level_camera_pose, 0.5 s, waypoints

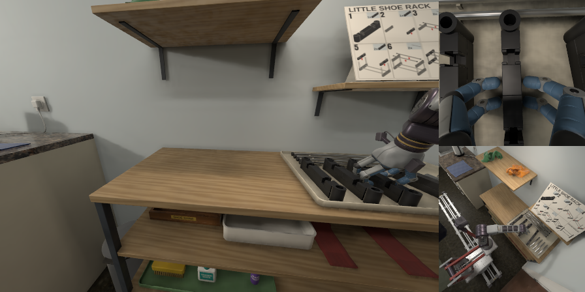R 496 254 416, 5 93 37, 99 0 -13, 34, tips 18 -25 130, 18 25 130, -18 25 130, -18 -25 130. Base. Head 7 18. Camera 271, 0 31 95, 100 0 0
R624564354505593537599500487034t500500500i500500500m500500500r500500500 B500500500 E500500

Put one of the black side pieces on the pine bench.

R624564354505593537599500487023t500505500i500495500m500495500r500505500 E499500
